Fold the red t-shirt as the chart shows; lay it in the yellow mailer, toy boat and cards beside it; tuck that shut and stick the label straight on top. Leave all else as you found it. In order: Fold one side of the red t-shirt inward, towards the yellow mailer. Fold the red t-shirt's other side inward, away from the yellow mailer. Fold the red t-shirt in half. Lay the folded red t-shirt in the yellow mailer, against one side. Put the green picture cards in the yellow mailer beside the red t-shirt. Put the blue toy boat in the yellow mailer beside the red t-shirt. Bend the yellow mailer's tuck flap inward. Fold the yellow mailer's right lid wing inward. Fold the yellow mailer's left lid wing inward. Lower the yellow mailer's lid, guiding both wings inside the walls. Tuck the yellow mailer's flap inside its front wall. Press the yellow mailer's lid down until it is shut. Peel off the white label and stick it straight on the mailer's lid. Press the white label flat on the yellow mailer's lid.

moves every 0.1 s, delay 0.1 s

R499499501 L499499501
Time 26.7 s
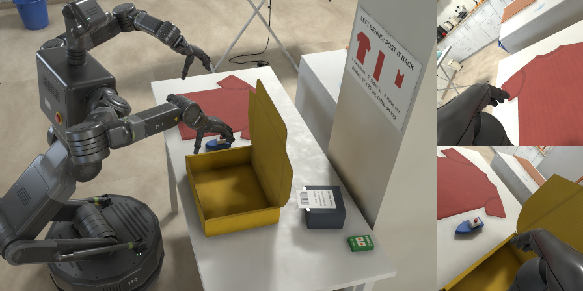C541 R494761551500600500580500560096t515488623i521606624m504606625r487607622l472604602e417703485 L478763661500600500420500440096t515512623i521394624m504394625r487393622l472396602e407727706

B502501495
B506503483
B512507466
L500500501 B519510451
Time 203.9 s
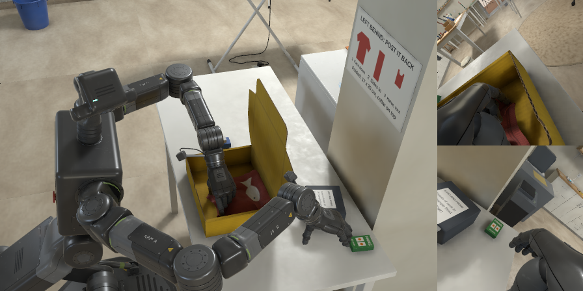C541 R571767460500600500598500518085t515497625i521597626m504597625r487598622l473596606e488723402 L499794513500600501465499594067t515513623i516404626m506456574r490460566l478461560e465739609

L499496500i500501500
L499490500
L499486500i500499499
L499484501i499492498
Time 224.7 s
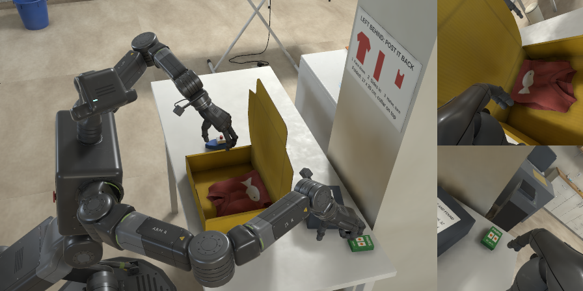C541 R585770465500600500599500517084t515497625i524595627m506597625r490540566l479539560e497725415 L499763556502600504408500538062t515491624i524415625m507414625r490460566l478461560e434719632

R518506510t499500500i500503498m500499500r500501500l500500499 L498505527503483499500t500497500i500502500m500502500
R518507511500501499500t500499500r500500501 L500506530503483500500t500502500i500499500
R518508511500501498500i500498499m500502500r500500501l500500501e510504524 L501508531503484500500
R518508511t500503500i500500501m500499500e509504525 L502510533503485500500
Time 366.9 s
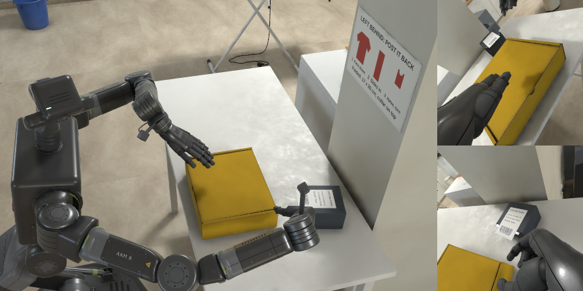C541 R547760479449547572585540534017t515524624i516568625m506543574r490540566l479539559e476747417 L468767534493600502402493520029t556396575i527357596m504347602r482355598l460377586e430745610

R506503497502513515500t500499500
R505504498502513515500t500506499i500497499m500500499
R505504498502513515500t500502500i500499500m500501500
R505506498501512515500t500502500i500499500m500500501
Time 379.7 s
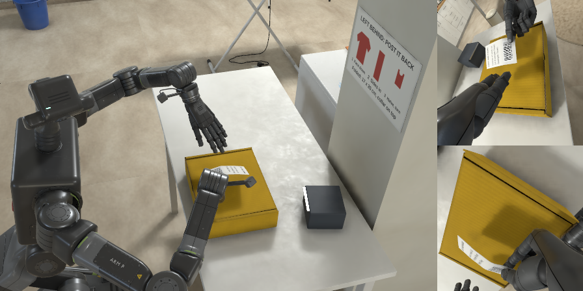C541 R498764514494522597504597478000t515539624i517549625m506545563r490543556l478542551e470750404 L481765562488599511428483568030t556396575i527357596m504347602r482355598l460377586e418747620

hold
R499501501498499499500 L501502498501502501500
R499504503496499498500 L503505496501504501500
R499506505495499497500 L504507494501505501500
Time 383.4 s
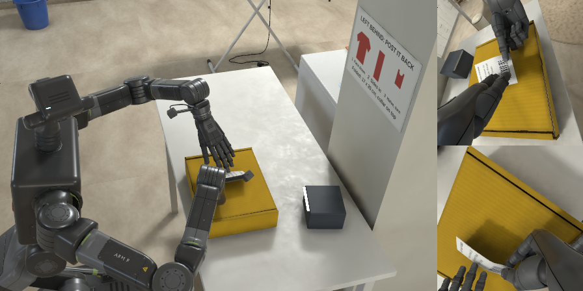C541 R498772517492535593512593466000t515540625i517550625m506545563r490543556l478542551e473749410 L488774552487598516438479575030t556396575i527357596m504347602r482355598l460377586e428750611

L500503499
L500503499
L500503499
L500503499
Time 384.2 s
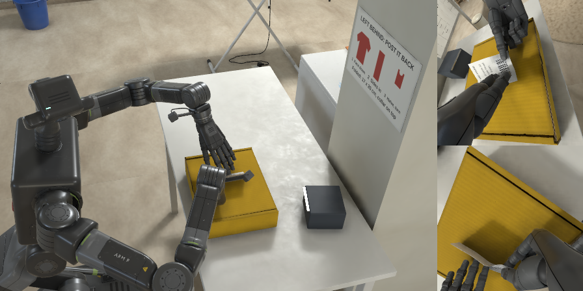C541 R498772517492535593512593466000t515540625i517550625m506545563r490543556l478542551e473749410 L489777551487598515438480576030t556396575i527357596m505346601r482355598l460377586e428752611

Re500497500 L499504500
L499504500m499502503
L499504500m499503503
Lm499503504
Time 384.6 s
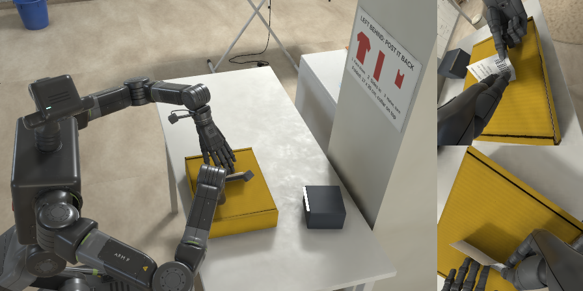C541 R498772517492535593512593466000t516540625i517550625m506545563r490543556l478542551e473749410 L489778550488598515438481576031t556396575i527357596m505344599r482355598l460377586e427752611

Lm498505505
hold
Rt503518493i502491496
Lm498505506
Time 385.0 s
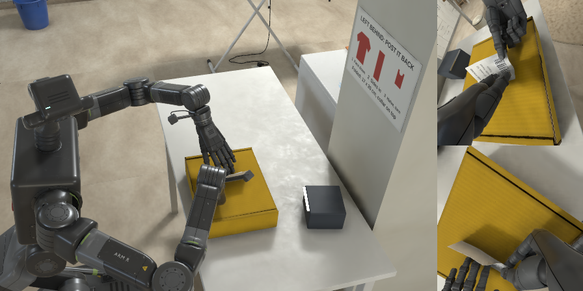C541 R498772517492535593512593466000t516540625i517550625m506545563r490543556l478542551e473749410 L489778550488598515438481576030t556396575i527357596m505345599r482355598l460377586e427752612

hold
Lm498505506
Lm498506507
Lm498507508
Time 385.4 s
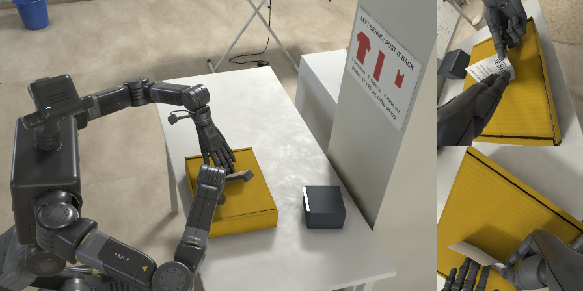C541 R498772517492535593512593466000t516540625i518550625m506545563r490543556l478542551e473749410 L489778550488598514438481576030t556396575i527357596m505345599r482355598l460377586e427752612

Rt501509497i500495499
Rt500499500i500501500 Lm498507508
Lm498507508
Rt500498500i500502501 Lm498508508
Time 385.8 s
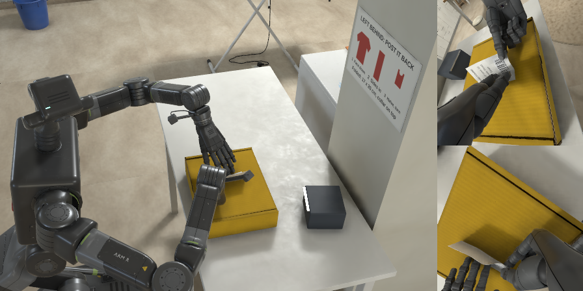C541 R498772517492535593512593466000t516538625i518550625m506545563r490543556l478542551e473749410 L489778550488598514438482576030t556396575i527357596m505345601r482355598l460377586e427752612

Ri500503501
Rt500498499i499504501 Lm498508508
Rt500493499i498513501m500499504r500498504l500499501
Rt500491500i498516499m500498507l501498505
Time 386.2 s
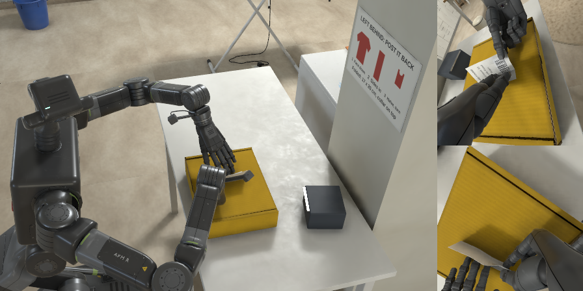C541 R498772517492535593512593466000t516537625i517553626m506545563r490543556l478542551e473749410 L489778550488598514438482576030t556396575i527357596m504346601r482355598l460377586e427752612

Rt499494500i497517498m500498508r500498507l500499504
Rt499499500i497515496m500500503l500499503 Lm498508508
Rm500500502l500500502
Rm500500502r500500502 Lm498508509
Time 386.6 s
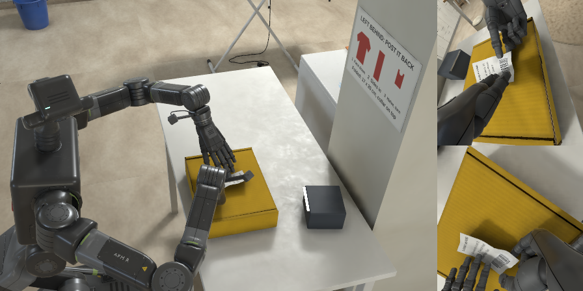C541 R498772517492535593512593466011t515531624i515570624m506543570r490541563l478540556e473749410 L489778550488598514438482576029t556396575i527357596m504347602r482355598l460377586e427752612

R499500500500500501500i499503500m500500502r500500502l500500502
Ri499501501m500500502r500500502
Ri499499501m500500502r500500502l500500502
Ri499498502
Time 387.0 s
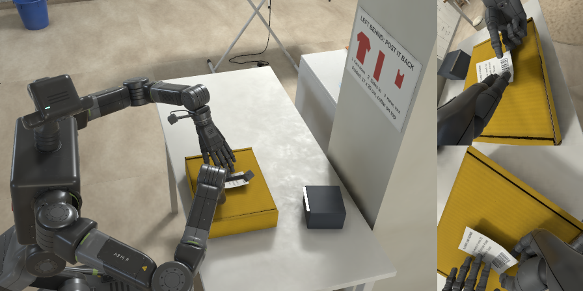C541 R498772517492535593511593466010t515531624i514570624m506542572r490541565l478540558e473749410 L489778550489598514438482576029t556396575i527357596m504347602r482355598l460377586e427752612

Ri499497501m500501502
Ri500496501 Lm499507507
Ri500495500l501499501
Ri500495500
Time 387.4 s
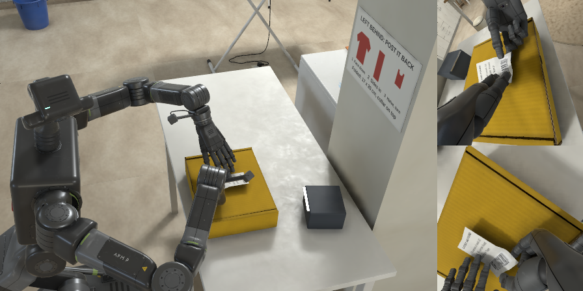C541 R498772517492535593511593466009t515531624i515566626m507543574r490541566l478540559e473749410 L489778550489598514438482576029t556396575i527357596m504347603r482355598l460377586e427752612

Ri500496500
R499499500i500497500
Ri500498500
Ri500498500
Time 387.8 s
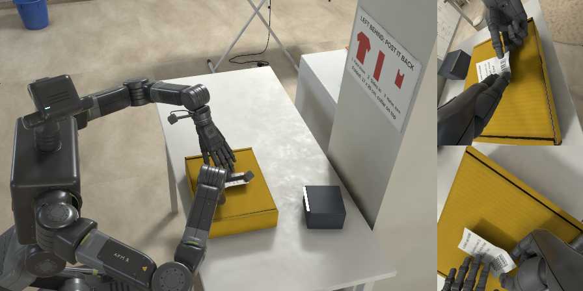C541 R498772517492535593511593466007t515531624i515562626m506543574r490541566l479539560e473749410 L489778550489598514438482576029t556396575i527357596m504347602r482355598l460377586e427752612

hold
Lm499506506
hold
Ri499500499
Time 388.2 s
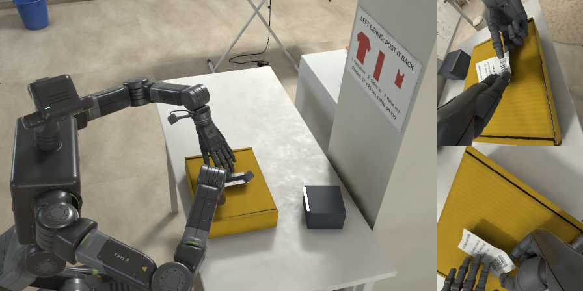C541 R498772517492535593511593466006t515531624i515561626m506543574r490541566l479539560e473749410 L489778550489598514438482576029t556396575i527357596m504347602r482355598l460377586e427752612

hold
Ri499501499
Ri499501500
Lm500506507
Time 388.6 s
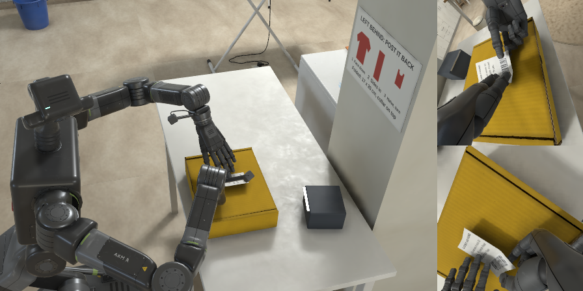C541 R498772517492535593511593466007t515531624i515562625m506543574r490541566l479539560e473749410 L489778550489598514438482576029t556396575i527357596m504347602r482355598l460377586e427752612

hold
R500498497
R500498495 Lm499506506
R500498493
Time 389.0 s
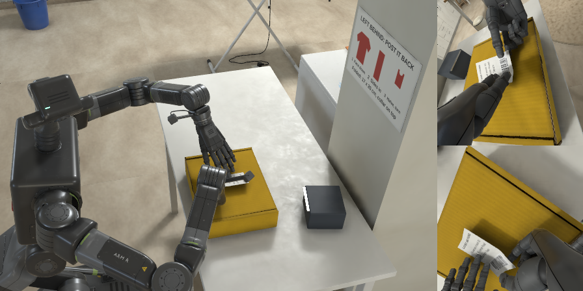C541 R498772516492535593511593466007t515531624i515563626m506543574r490541566l479539560e473749409 L489778550489598514438482576030t556396575i527357596m505346602r482355598l460377586e427752612

R499497492
R499497491 L498502501
R500497489
R500497487i500499500 Lm498506506
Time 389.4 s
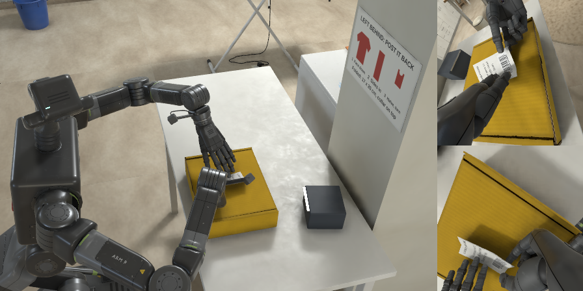C541 R498771513492535593511593466007t515531624i515563625m506543574r490541566l479539560e471748406 L489778550489598514438482576029t556396575i527357596m505347602r482355598l460377586e427752612

R500497485
R501497484
R501496486
R500497491
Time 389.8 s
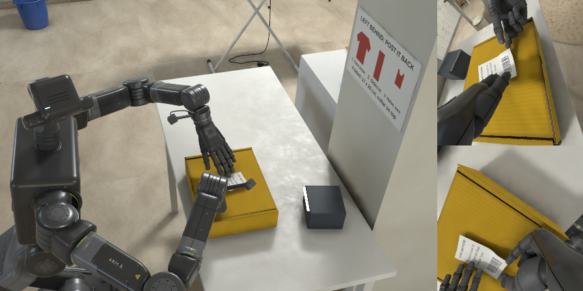C541 R499770507492535593511593466007t515531624i515562626m506543574r490541566l479539560e469748402 L489778550489598514438482576029t556396575i527357596m504347602r482355598l460377586e427752612

hold
hold
R500499500
hold
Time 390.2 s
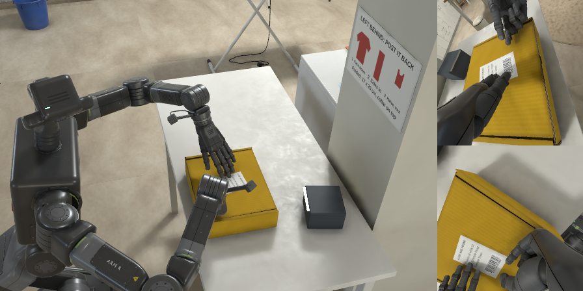C541 R499770506492535593511593466007t515531624i515562626m506543574r490541566l479539560e468748401 L489778550489598514438482576029t556396575i527357596m504347602r482355598l460377586e427752612

hold
hold
L499503501503499499500
L498505501504499496500
L498506501504499495500
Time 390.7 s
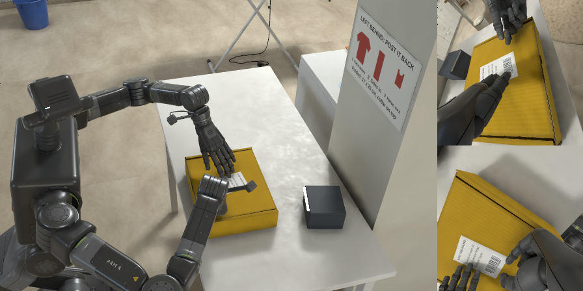C541 R499770506492535593511593466007t515531624i515562626m506543574r490541566l479539560e468748401 L489779550492598515437483576029t556396575i527357596m505347602r482355598l460377586e426752612

L498506502504500494500m498506506
L499506502505500494500
L498506502505499494500m498506507
L498506501504499495500
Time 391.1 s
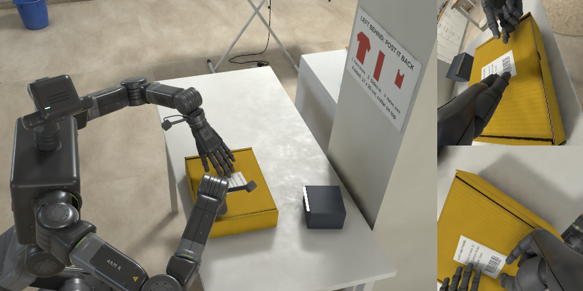C541 R499770506492535593511593466007t515531624i515562626m506543574r490541566l479539560e468748401 L489780550503598519436487575029t556396575i527357596m505347602r482355598l460377586e424753614

L498506502504499495500
L499506502504499494500m498505506
L499506502504499495500
L499505501504499497500m498504505
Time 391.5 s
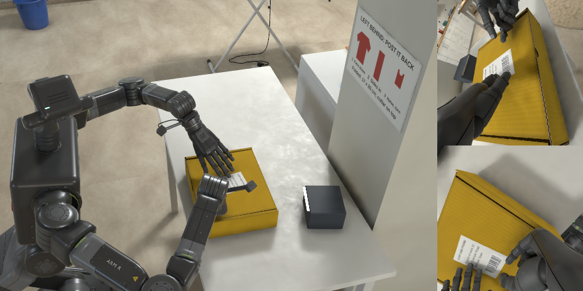C541 R499770506492535593511593466007t515531624i515562626m506543574r490541566l479539560e468748401 L489781550512597522435491575029t556396575i527357596m505347603r482355598l460377586e421755616

L499504501m498507507
Li500501501m498508508
Li500501502m499508508
Lm499506505
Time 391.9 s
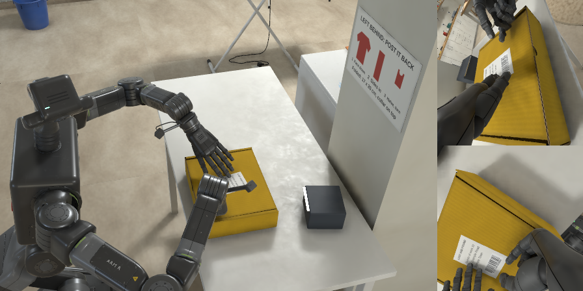C541 R499770506492535593511593466007t515531624i515562626m506543574r490541566l479539560e468748401 L490781550514596523434492575029t556396575i527357597m504347603r482355598l460377586e421755616

Lm499505505
Li500499500m499504504
Lm499504504
hold
L500502502i501499499
L501502503502501502500m500504505
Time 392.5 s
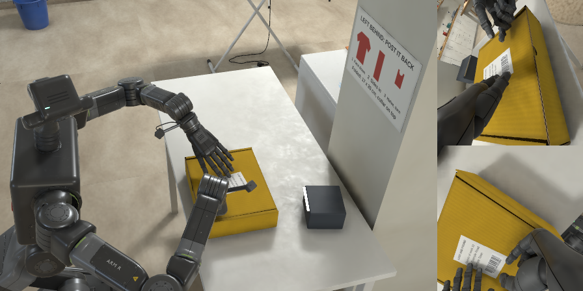C541 R499770506492535593511593466007t515531624i515562626m506543574r490541566l479539560e468748401 L489782550514596523434492575030t556396575i526356596m504347602r482355598l460377586e421755616

L502502504502503502500
L502502504501503502500i501501501
L503502504501503502500
L503502504502504502500i500501501
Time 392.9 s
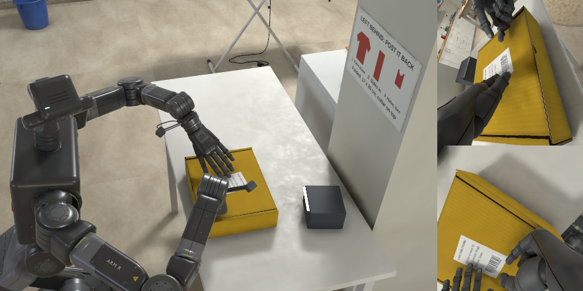C541 R499770506492535593511593466007t515531624i515562626m506543574r490541566l479539560e468748401 L490782551515596522438492578030t556396575i527355596m504346602r482355598l460377586e421755616

L503502504502504502500i500500499
L502502504502503502500i499501500
L502503504502503502500i499502501m499504504
L502502504502504502500
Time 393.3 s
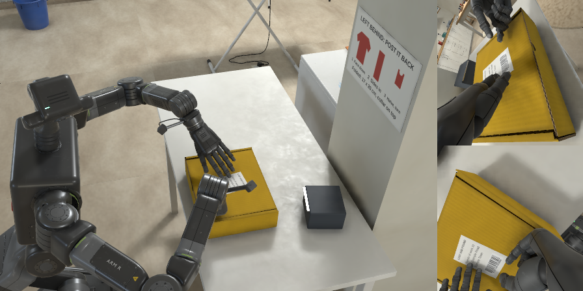C541 R499770506492535593511593466007t515531624i515562626m506543574r490541566l479539560e468748401 L492782552516596521442492581030t556396575i527356595m504346602r482355598l460377586e421755616

L502502503i500499500
L501502502502501501500m500505505
Li500500501
Li500502502
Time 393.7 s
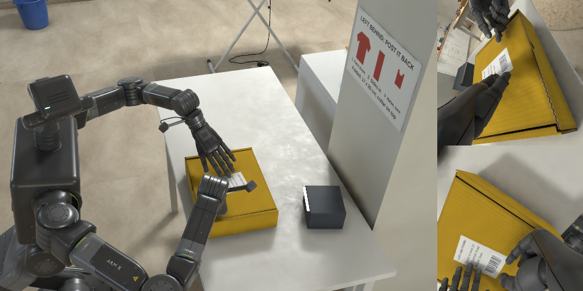C541 R499770506492535593511593466007t515531624i515562626m506543574r490541566l479539560e468748401 L493782553517596520446492583031t556396575i527355595m504346601r482355598l460377586e421755616

hold
Lm500505506
hold
Li501501502
Lm500505505
R499498500499499499500t500497500i500503500 Li501502502
R500491498498496497500t500492500i500508500 L499499502i500501501
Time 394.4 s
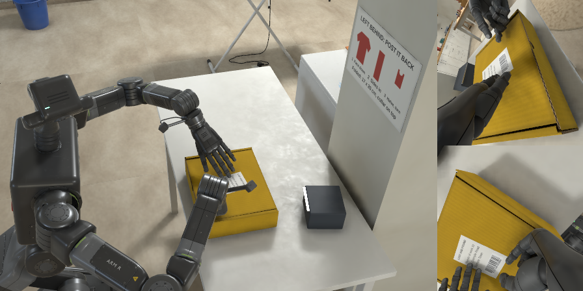C541 R499770506492535593511593466007t515531624i515563626m506543574r490541566l479539560e468748401 L493781553517596520446492584030t556396575i527356597m504347602r482355598l460377586e421755616

R501484496496493494500t500487500i500513500 L499496502i500501501
R501480495495491493500t500483500i500517500 L499493503i500501501
R500479496495490493500t500483500i500517500 L499491502
R500479497495489492500 L499490502i500500499m500503503
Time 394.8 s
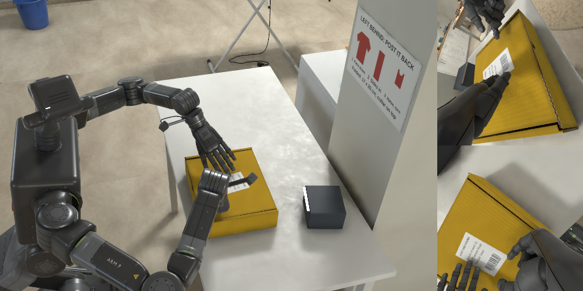C541 R499765504486541590522590463029t515517624i515578626m506543574r490541566l479539560e470744402 L493780553516596522445491583028t556396575i527357598m504350605r482355598l460377586e421754616

R502479498494487490500t500493500 L498489502500500501500m500498498
R503484499493486489500 L497489504500499502500i500499499m500496496
R503489501492485489500 L497490506499498503500
R503493503492485489500 L496490508498497504500m500497497
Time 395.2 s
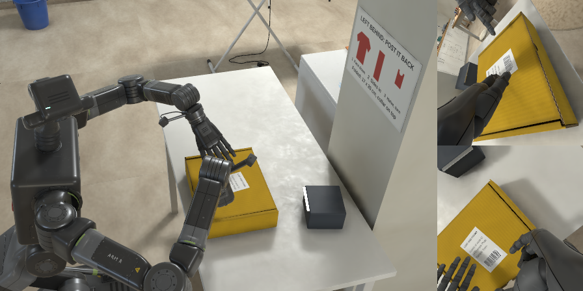C541 R500759503478549584537584461043t515507624i515586626m506543574r490541566l479539560e471740405 L492777554515596522445490583028t556396575i527357597m504349605r482355598l460377586e422752616

R503493504492485488500e506488511 L494489510498497504500
R503493504492485488500 L493487512498497504500
R503493504492485488500 L492486513499497504500
R503493504492485489500 L492486514498497504500
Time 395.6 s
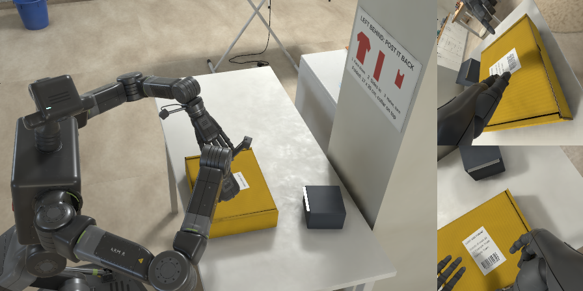C541 R502756504469564571560570463043t515507624i515586626m506543574r490541566l479539560e474735411 L490772559508598520442488581030t556396575i527356597m504346602r482355598l460377586e420750618

R504494504493485489500 L492487513498497504500
R503494505493484489500 L493487513498497504500
R503495505492485488500 L493488511499497504500
R502496505492485488500 L495492509499497503500
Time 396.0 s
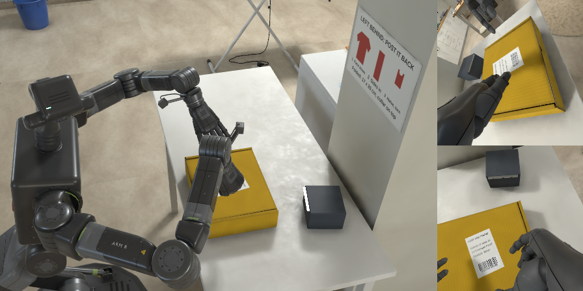C541 R503755505466575556577557471043t515507624i515586626m506543574r490541566l479539560e476732415 L487767564502598517440487579030t556396575i527356597m504346602r482355598l460377586e418747620

R502497505492485488500 L495495507498498503500
R502499507492485489500 L496496507498498503500
R502501509492485489500 L496497507498497503500
R501503511493485488500 L496498507499497502500
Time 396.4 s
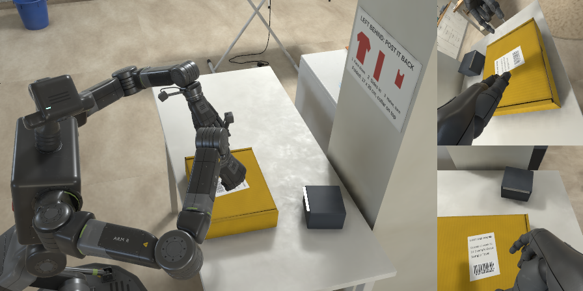C541 R504754507468585542589542481043t515507624i515586626m506543574r490541566l479539560e477730419 L485766567498599515438487577030t556396575i527356597m504346602r482355598l460377586e417747621

R501505512493484488500 L495499506499498502500
R501506513493484488500e503496513 L495499506499498502500
R502508513492485488500e503495514 L496499506498498502500
R502508513492485488500 L496499506498497502500
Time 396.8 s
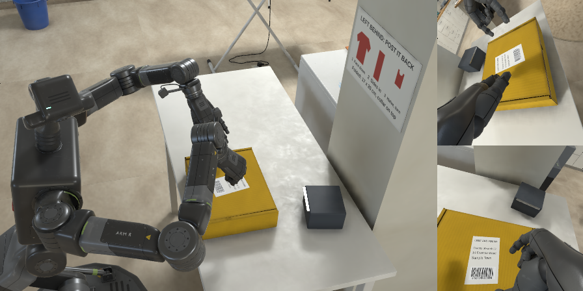C541 R506757512476594525597524500043t515507624i515586626m506543574r490541566l479539560e479728425 L484765570494599513435486575030t556396575i527356597m504346602r482355598l460377586e415747622

R501509512492485489500 L496499505
R501509512493486489500 L497499504499498501500e496497503
R501511511494486490500 L498500502499498501500
R501515511494488491500 L498501502499497501500
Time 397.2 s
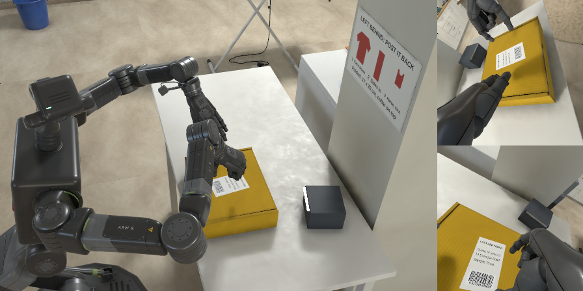C541 R507762516487599511598511517043t515507624i515586626m506543574r490541566l479539560e480728429 L483765572491599511434486573030t556396575i527356597m504346602r482355598l460377586e413746623

R501518511495489492500 L497501502
R501521512496491492500 L497501502500498500500
R500520510496491493500 L497501501500498500500
R499513506 L498501500
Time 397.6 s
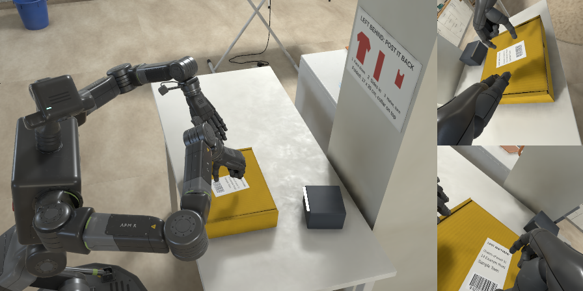C541 R508769521497600503595502531043t515507624i515586626m506543574r490541566l479539560e481731433 L482766573490599510431486571030t556396575i527356597m504346602r482355598l460377586e412747624

L498500500
R500500499
R500499499500500500500
hold
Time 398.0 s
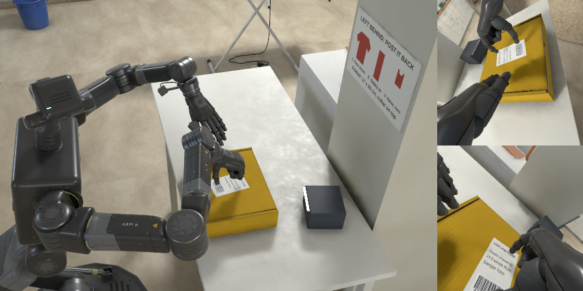C541 R508772522500600501594500535043t515507624i515586626m506543574r490541566l479539560e481731433 L481767573490599510431486571030t556396575i527356597m504346602r482355598l460377586e411747624

R499499499
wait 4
L500498498
R500499498
hold
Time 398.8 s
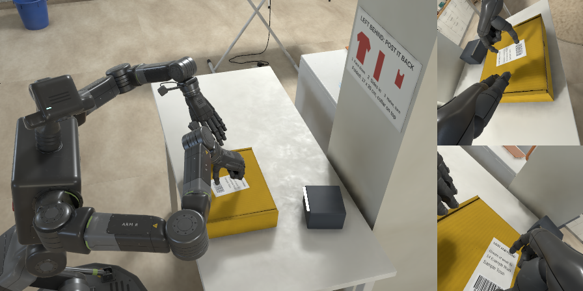C541 R508772522500600500594500535043t515507624i515586626m506543574r490541566l479539560e481731433 L482767573490599510431486571030t556396575i527356597m504346602r482355598l460377586e412747624

hold
hold
R499502499500500499500
R499505499501500498500
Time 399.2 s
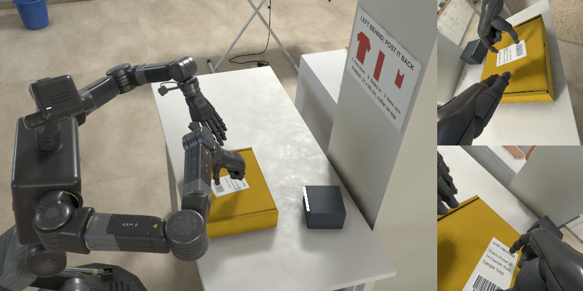C541 R509772521500600500594500535043t515507624i515586626m506543574r490541566l479539560e481732433 L482766573490599510431486571030t556396575i527356597m504346602r482355598l460377586e412747624

R498507499e500503499
R498507499501500498500e500502498
R498507499e500502499
R499507499501500498500
